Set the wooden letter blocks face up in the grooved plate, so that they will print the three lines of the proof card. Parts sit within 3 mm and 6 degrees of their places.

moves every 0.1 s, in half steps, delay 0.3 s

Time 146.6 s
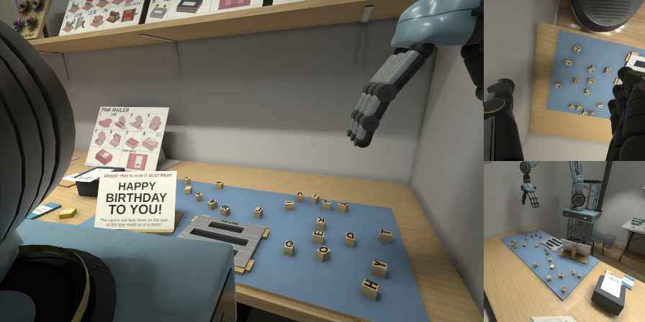C519 R565519335500600500403500523152t500408676i530590678m500590678r470590678e489383280

hold
Ri500503499r500503499
Ri500513494r500513494
Ri500520490r500520490
Ri500528483r500528483
Ri500522485r500522485
Ri500512491r500512491
Ri500506495r500506495
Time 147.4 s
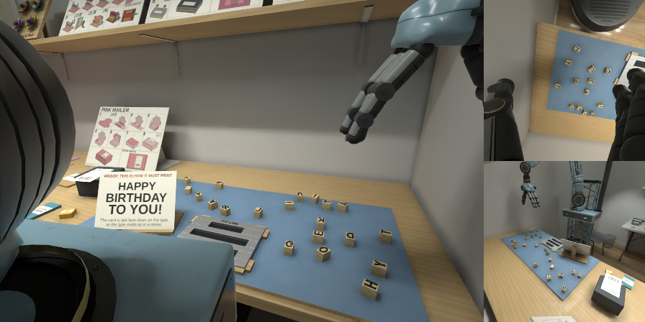C519 R565519335500600500403500523152t500408676i530611668m500590678r470611668e489383280

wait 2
Rt500504500m500497500
R500502500t500507500m500493500
R500504500t500510500m500490500
Rt500510499m500490499
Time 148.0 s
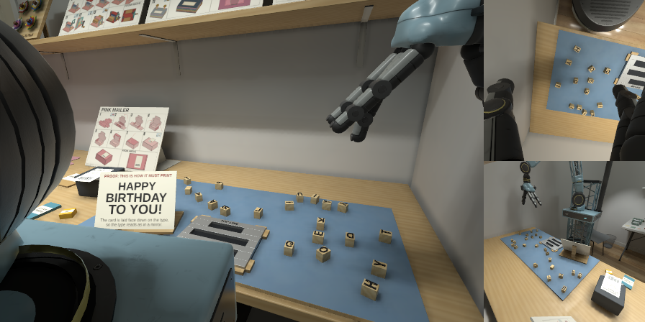C519 R565519335500600500403500523152t500408676i530623658m500589678r470623658e489383280

Rt500510499m500490499
Rt500508500m500490500
Rt500507500m500490500
Rt500506500m500489500
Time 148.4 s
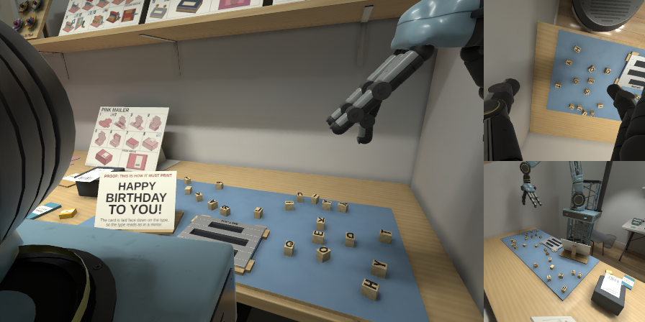C519 R565520335500600500403500523135t500419676i530623658m500578678r470623658e489383280

Rt500507500m500489500
Rt500507500m500489500e505494501
Rt500508499m500489500
R500502500t500508500m500488500e511486503
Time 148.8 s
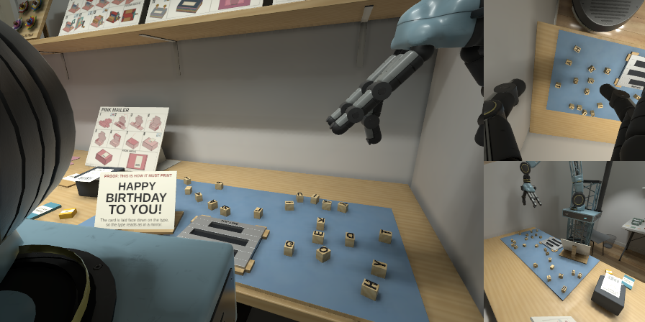C519 R565520335500600500403500523114t500428676i530623658m500565678r470623658e489383280

Rt500509499m500488497e513484506
Rt500509500m500488492e516478507
Rt500509500m500489487e516480504
Rt500509500m500490485e517478506
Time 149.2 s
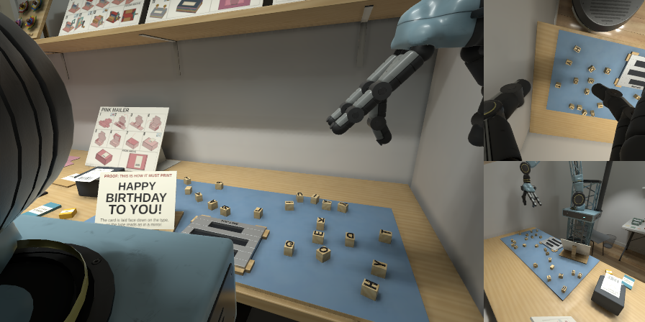C519 R565520335500600500403500523092t500436676i530623658m500551678r470623658e491381281

Rt500509500m500490490e520476507
Rt500510495m500490495e523472508
Rt500511490m500490499e524472509
Rt500511486m500495500e525470511
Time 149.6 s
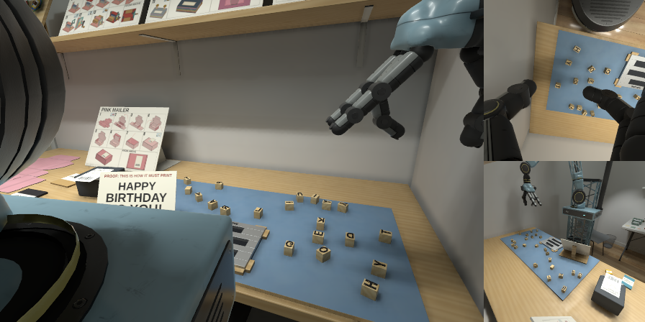C519 R565520335500600500403500523066t500446676i530623658m500535663r470623658e495376282

Rt500510486m500496500e528470512
Rt500510491e529468511
Rt500508496m500498500e530468513
Rt500507499e531468514
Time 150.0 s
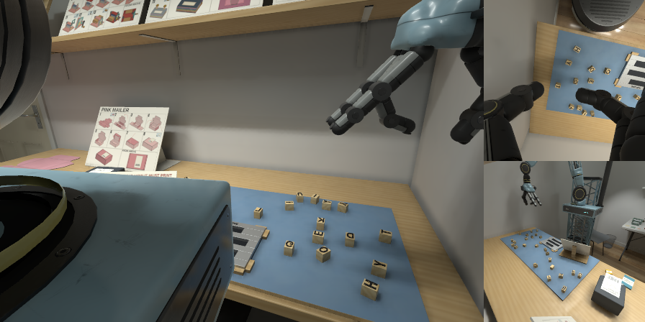C519 R565520336500600500403500523042t500460665i530623658m500526660r470623658e500370284

Rt500506500e531470514
Rt500504500e531470514
Rt500504499i500500499m500496498r500500499e531472514
Rt500501500i500501499m500499500r500501499e530472515
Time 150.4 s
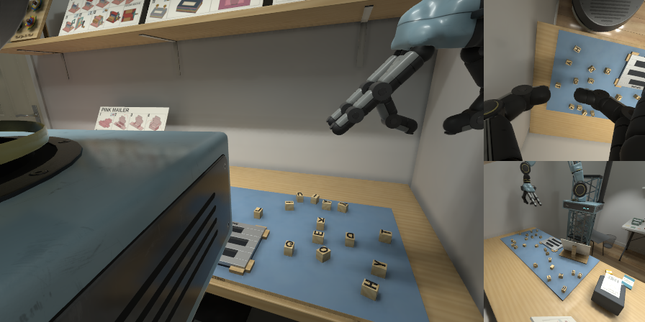C519 R565520335500600500403500523031t500470657i530623658m500524660r470623658e507364287

Rm500499500e530474515
Rt500501501i500505496m500502501r500505496e531474517
Re531474517
Rt500501500i500502498r500502498e532476519
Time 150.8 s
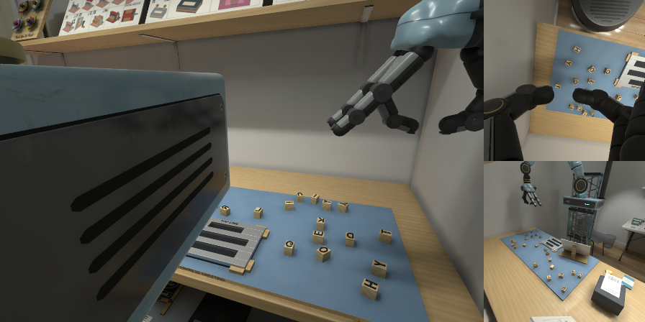C519 R565520336500600500403500523025t500473657i530621660m500522659r470621660e513358290

Re530476520
Re530476520
Re530478520
Re528478521
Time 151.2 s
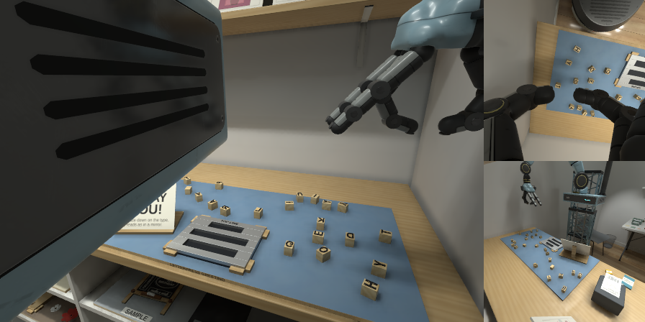C519 R565520335500600500403500523026t500474658i530625657m500523660r470625657e520353294

Re526480522
R498498501e526480522
Re526480522
Re526482522
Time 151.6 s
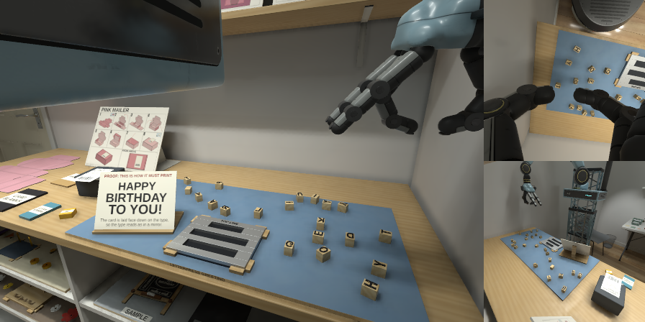C519 R565520335500600500403500523026t500474658i530625657m500523660r470625657e526349298

Re523486519
Re516488516
Re512490514
Re510490510
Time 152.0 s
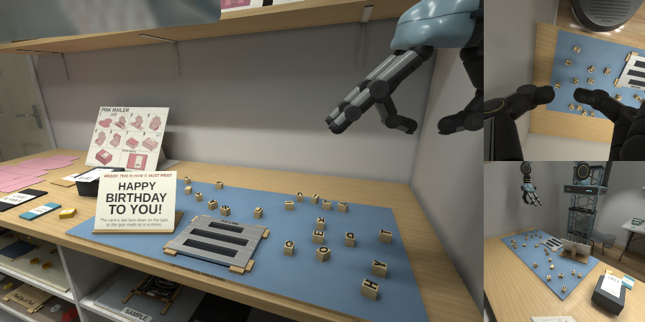C519 R565520336500600500403500523026t500474658i530625657m500523660r470625657e531346303

Re509492508
R500498500
Re504494507
hold
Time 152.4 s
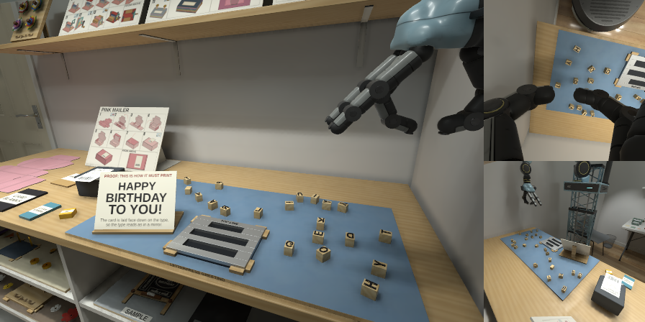C519 R565520335500600500403500523026t500474658i530625657m500523660r470625657e534344305

hold
hold
hold
hold
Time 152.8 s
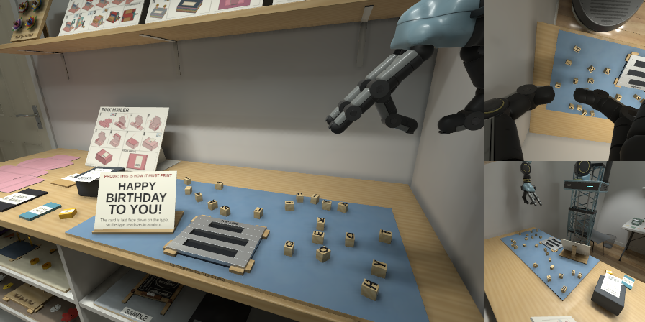C519 R565520336500600500403500523026t500474658i530625657m500523660r470625657e534343306

R498500501
R498504501501500502500
R498510504501502502500
R497518506502504503500e511512512
R494524510503506505500e515518519
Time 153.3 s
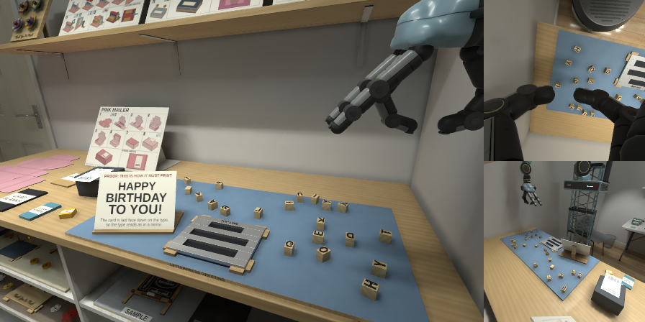C519 R565520336500600500403500523026t500474658i530625657m500523660r470625657e535344306

R494530513503508505500e520524519
R495534512503508505500e523528519
R495540512504508507500e525534520
R496542516504510507500e527536524
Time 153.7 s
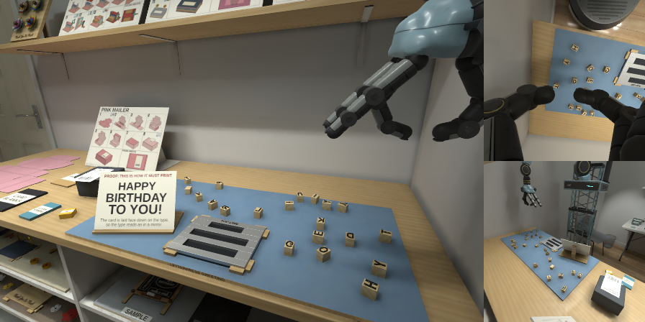C519 R564524337497600502404497526026t500474658i530625657m500523660r470625657e538347309

R495548515504512507500e528540525
R496550514503512505500e528544525
R495554512503512505500e528546525
R496554514503512505500e528546525
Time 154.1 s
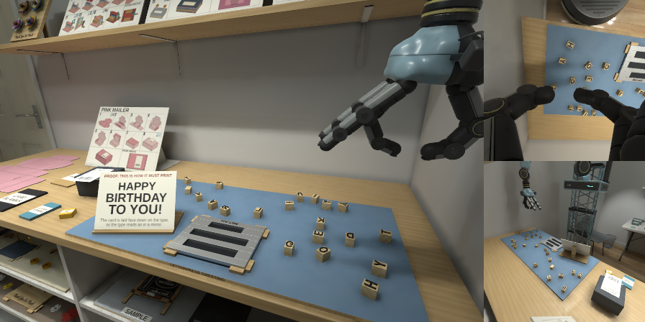C519 R563533340492600504406491533026t500474658i530625657m500523660r470625657e543355314

R497554511502512503500e527548526
R500554507501512502500e524548525
R500552504501512502500e523546524
R499550503501510502500e521544520
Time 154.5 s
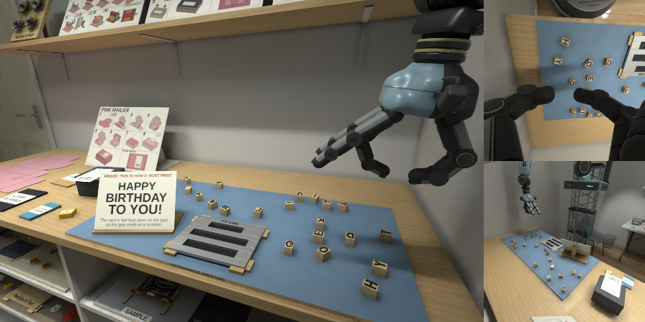C519 R562544343489599507410487541026t500474658i530625657m500523660r470625657e549364320

R498546501500510500500e518540520
R500542500500508500500e514538517
R502534499500508500500
R501530497498506501500
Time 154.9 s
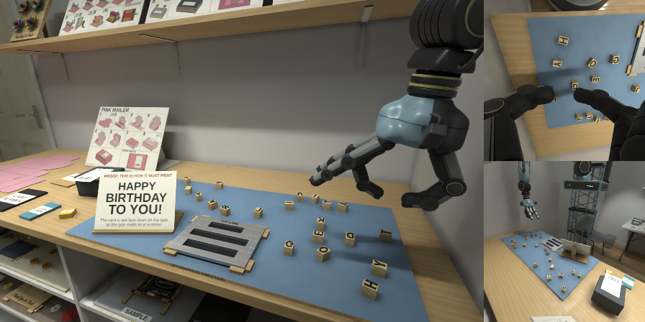C519 R562555344488599508413486548026t500474658i530625657m500523660r470625657e553374325

R501522497e507520512
R497516499499504498500e503512510
R498508501
hold
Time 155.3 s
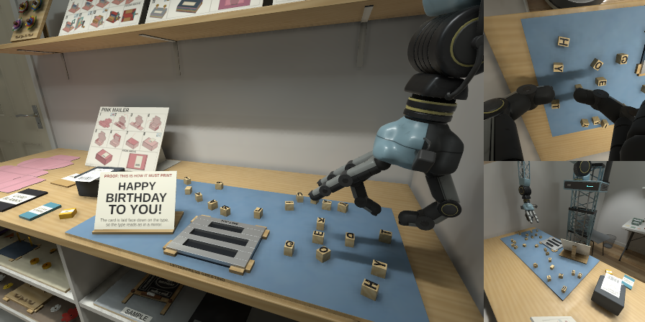C519 R562562344488599507416486552026t500474658i530625657m500523660r470625657e555380328

R502500499
hold
hold
R500508500
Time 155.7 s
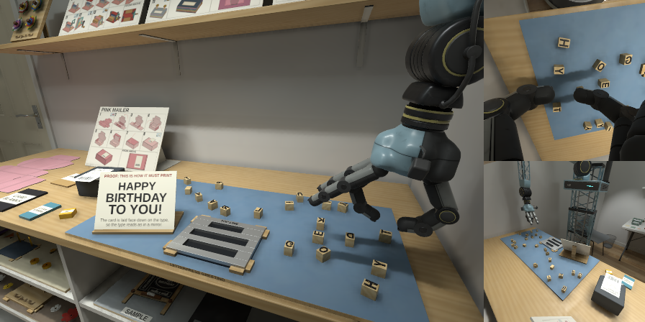C519 R562563344489599507417486554026t500474658i530625657m500523660r470625657e555380328

R500518500501498502500
R500534500e523532492
R500544500e529544490
R497550499e532548488
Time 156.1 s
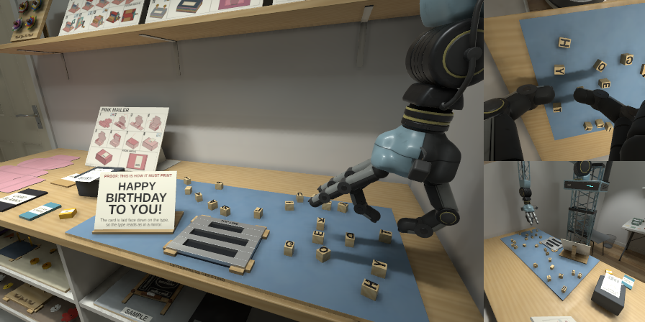C519 R562565344488599508416486553026t500474658i530625657m500523660r470625657e556382328

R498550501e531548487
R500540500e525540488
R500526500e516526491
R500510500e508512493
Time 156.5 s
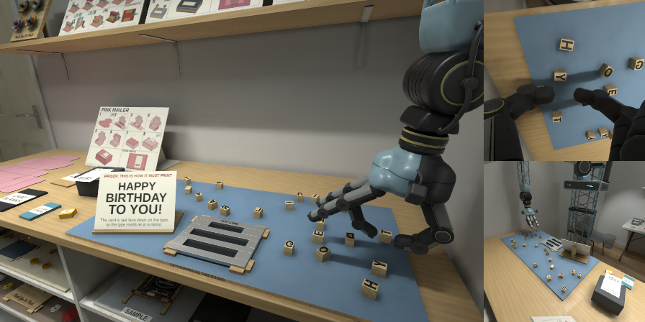C519 R562575344488599507416486553026t500474658i530625657m500523660r470625657e562392326

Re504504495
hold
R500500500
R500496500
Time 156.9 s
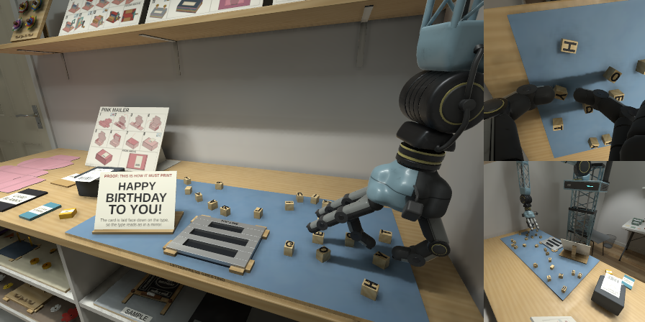C519 R562578344488599508416486553026t500474658i530625657m500523660r470625657e564395325

R500472500
R500444500
R500426500
R497430499
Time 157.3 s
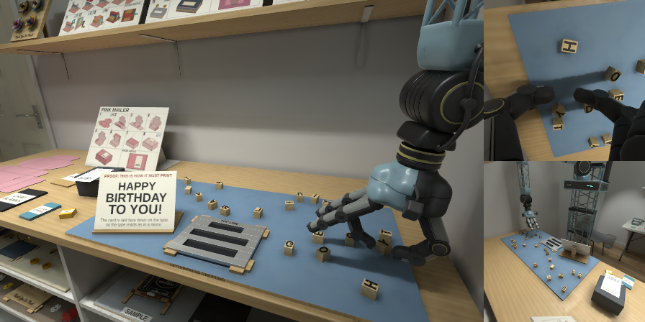C519 R562576344488599508416486553026t500474658i530625657m500523660r470625657e564393325

R500456500
R500484500498500501500
hold
hold
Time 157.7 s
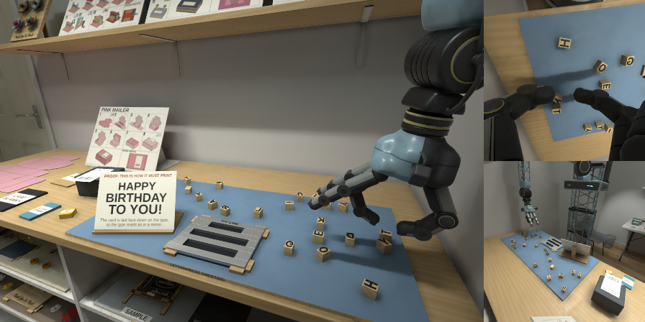C519 R562563344488599508416486553026t500474658i530625657m500523660r470625657e558381324

R508508514500506500500
R520518530500516500500
R538534554500540500500
R548546572500564500500
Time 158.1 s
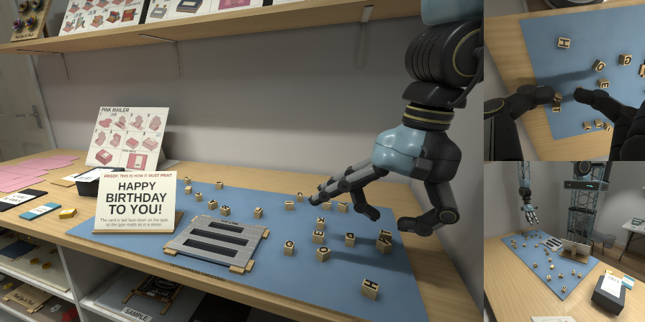C519 R562563345488599508417486554026t500474658i530625657m500523660r470625657e557381325

R546550568499580498500
R533548550499584498500
R516538528501568497500
R505526509502546499500
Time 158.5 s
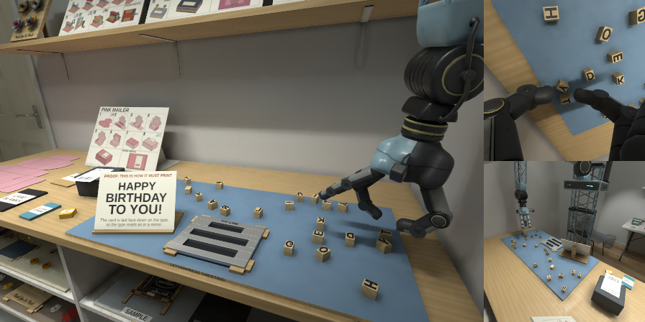C519 R571572357491599511444486582026t500474658i530625657m500523660r470625657e557391334

R500512500502522499500
hold
hold
hold
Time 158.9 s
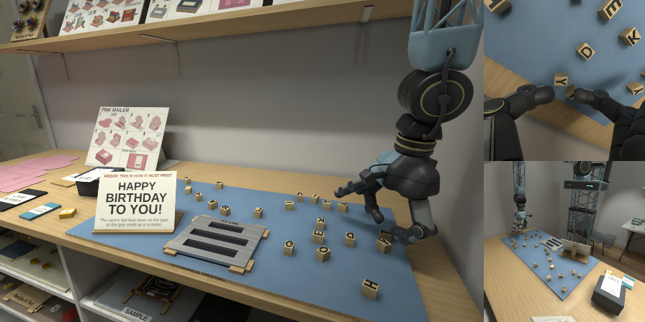C519 R573578361496599513477486596026t500474658i530625657m500523660r470625657e559396335

R500522500
R500542500
R500546500
R500530500t500502500m500498500
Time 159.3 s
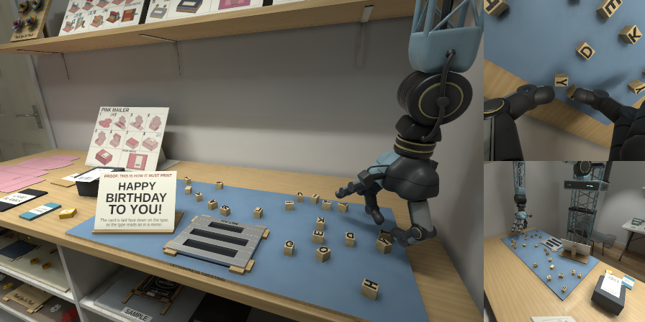C519 R573579361496599513477486596026t500474658i530625657m500523660r470625657e560397333

R500514500t500505500m500495500
hold
Rt500504500m500495500
Rt500503500m500496500
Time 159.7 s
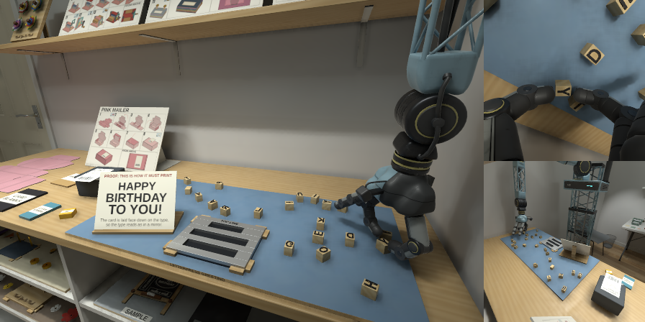C519 R573586361496599513477486596023t500476658i530625657m500522660r470625657e563404333

Rt500499499m500499499
Rt500499499i500496504m500498499r500496504
Rt500501499i500494505m500496498r500494505
Ri500494505m500497499r500494505
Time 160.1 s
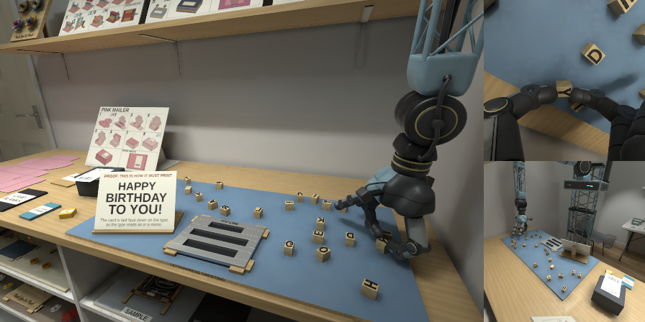C519 R573586361496599513477486596017t500478658i530625657m500519661r470625657e563404333

Ri500496503r500496503
Ri500495503r500495503
R500496500i500495503r500495503
R498480501i500496503r500496503
R496460505502502499500
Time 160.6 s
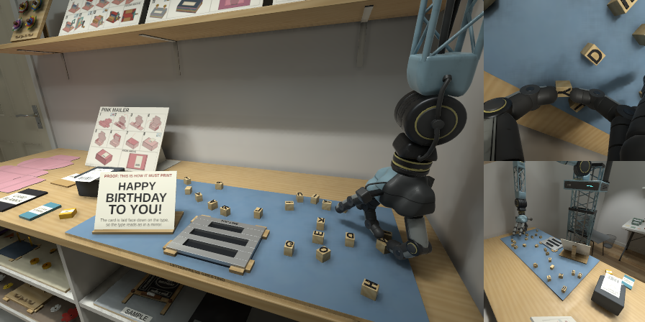C519 R573586361496599513477486596017t500478658i530618663m500518660r470618663e563404333

R483440523502506499500
R468434544500512500500
R441454578500518500500
R420480597500524500500
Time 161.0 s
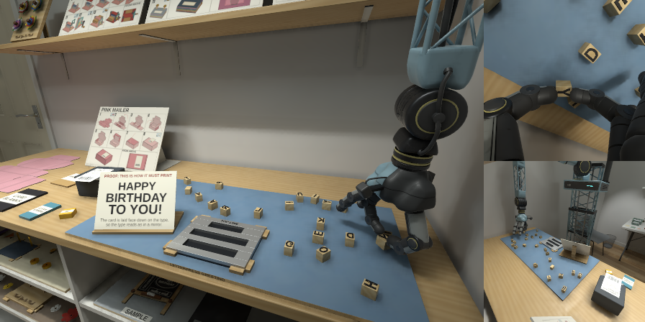C519 R572579362497599514479485597017t500478658i530613666m500518660r470613666e561397332

R404498599501528502500
R398500591503530501500
R390500577502530499500e493516516
R389500564502528499500e518524492
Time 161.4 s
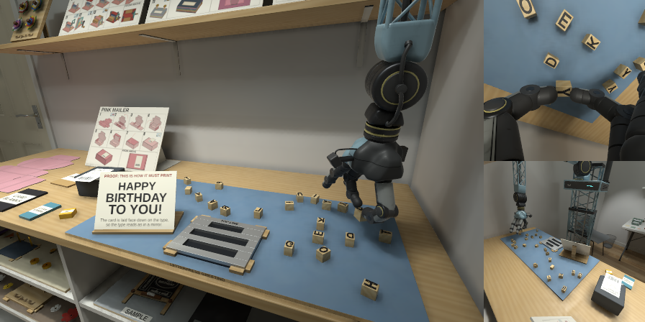C519 R560573377499599515492485599017t500478658i530613666m500518660r470613666e548392345

R385500548503528501500e533534481
R383498537504530500500e531540487
R377498522504530500500e525546495
R373500508504526500500e515550505
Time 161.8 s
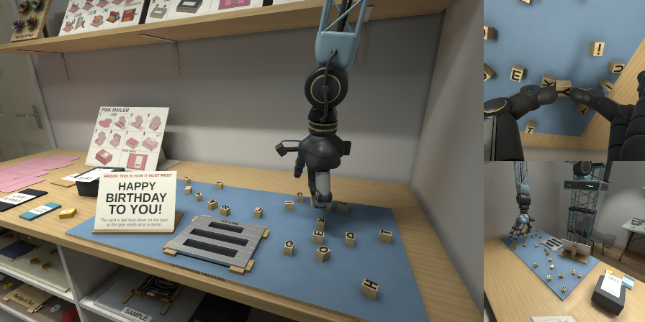C519 R538573392502599515513484598016t500478658i530613666m500518660r470613666e549396347

R369502492503520501500e505550516
R367500482503514501500e493550527
R367502466502508499500e488550532
R373506455e483554535
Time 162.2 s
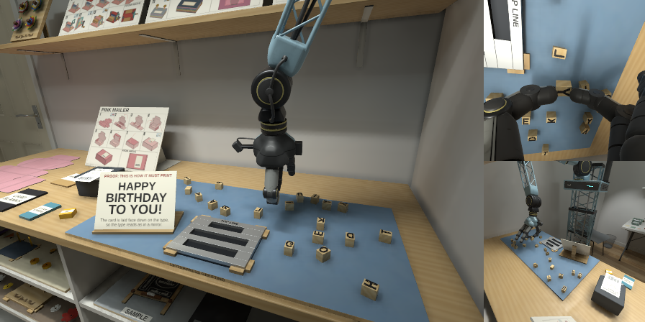C519 R513573396506598517532482593016t500478658i530613666m500518660r470613666e552405348

R397520458e486562531
R427532468e486562529
R461536481
R483528491
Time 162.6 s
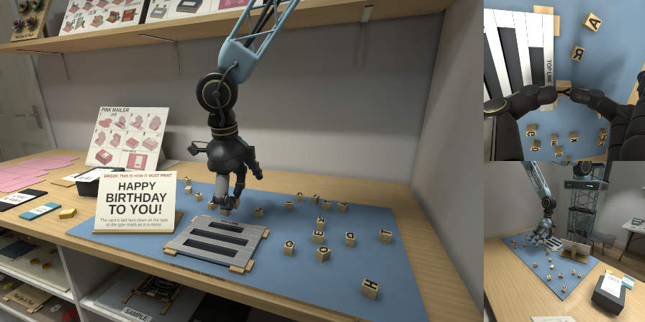C519 R486574389507598517537481591016t500478658i530613666m500518660r470613666e549416355

R498516497
hold
hold
hold
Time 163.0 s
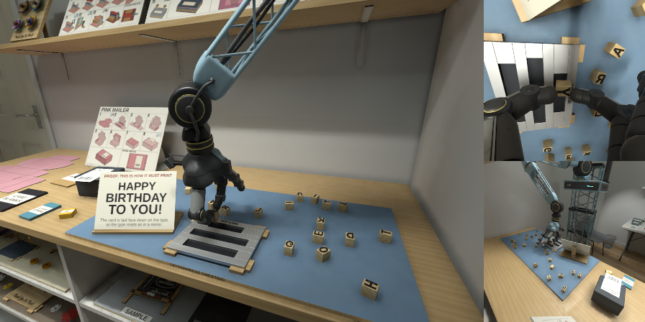C519 R479580385507598517537481591017t500478658i530613666m500518660r470613666e547424358

R500502500
R498508501501500502500
R497510499
R497510499
R496508500
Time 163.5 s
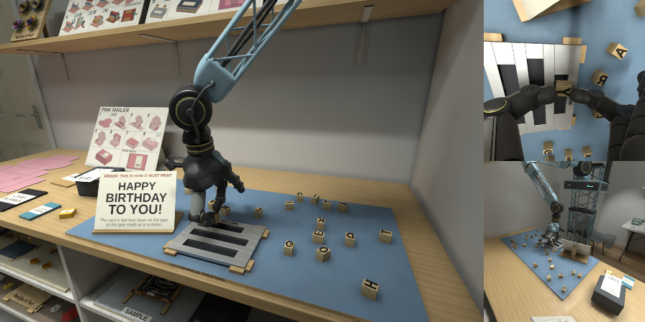C519 R479581385507598517537481591017t500478658i530613666m500518660r470613666e547424358

R496506500
R497504499
R499504498498500501500
R498506501493500504500
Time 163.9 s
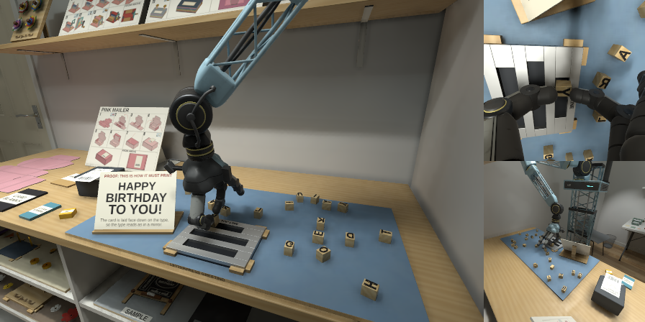C519 R478583385507598517537481591017t500478658i530613666m500518660r470613666e547427358

R500506504489500504500
R500506504487500505500
R500504504489500504500
hold
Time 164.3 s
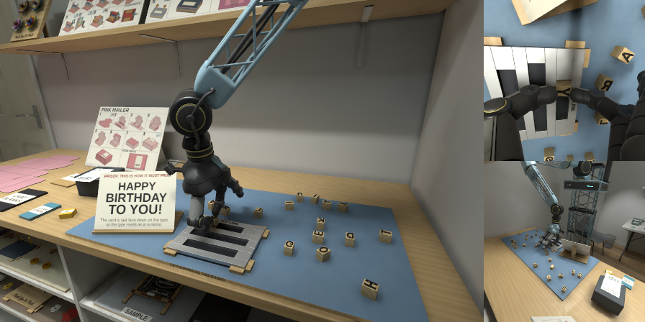C519 R478584385505599515537485592017t500478658i530613666m500518660r470613666e546425360

R501502502
Re505504497
hold
hold
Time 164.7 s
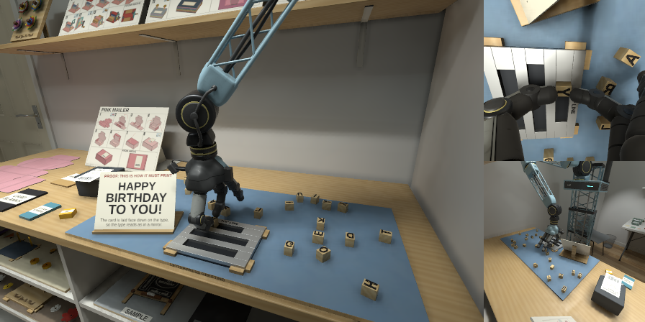C519 R478585386503600508537491592017t500478658i530613666m500518660r470613666e543423362

Rt500501500
R499502498t500501500m500499500
Rt500499500m500501500
R500502500
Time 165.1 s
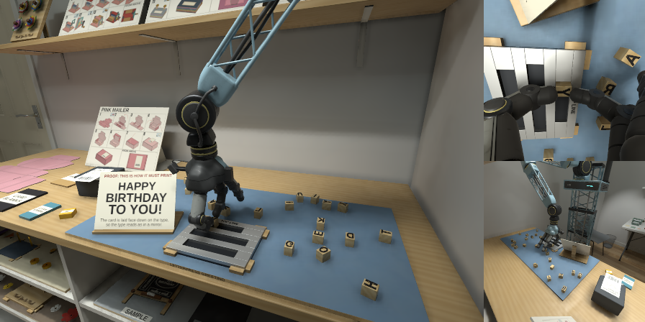C519 R478585386503600508537491592017t500478658i530613666m500518660r470613666e544424361

Rt500498500m500502500
Rt500498500
Rt500496500m500504500
Rt500497500i500505496m500504500r500505496
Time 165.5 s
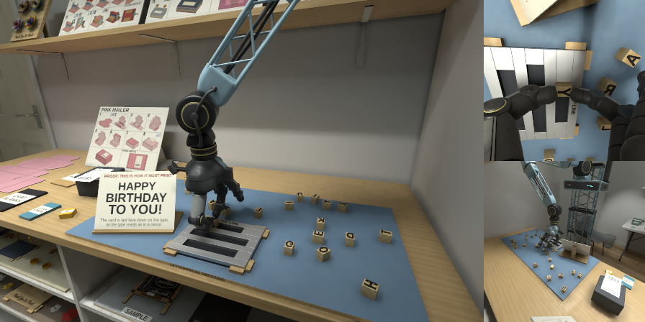C519 R478585386503600508537491592019t500477658i530613666m500519660r470613666e544424361

Rt500498500i500508494r500508494
Ri500509493r500509493
R500492500i500507494r500507494
R500482500
R499474503500496500500i500503498r500503498
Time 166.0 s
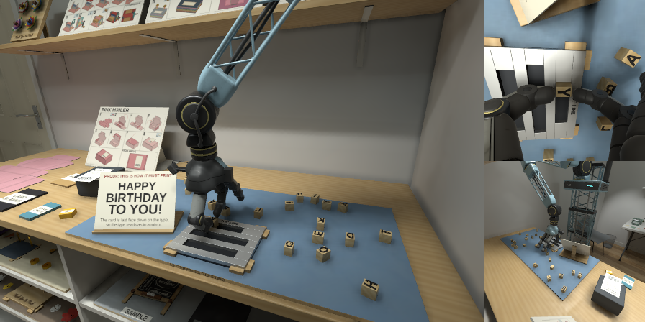C519 R478585386503600508537491592026t500474658i530620661m500523660r470620661e544424361

R500470507500490500500
R498478536500482500500e477464513
R495490567502474499500e462470526
R487498602502470499500e439478542
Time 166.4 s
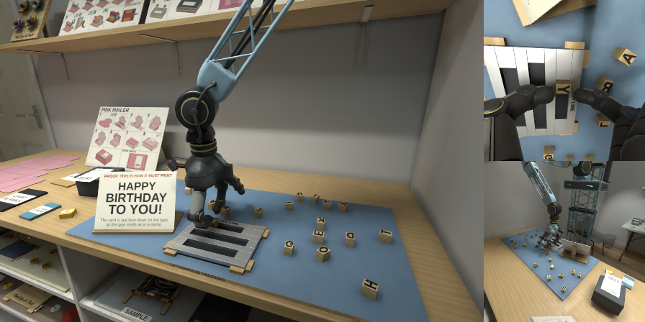C519 R478581386503600509536491593027t500474658i530625657m500523660r470625657e542419361

R478500626502468499500e426484552
R463498632503468501500e421492552
R452498622504468500500e430508547
R438500605504468500500e440520539
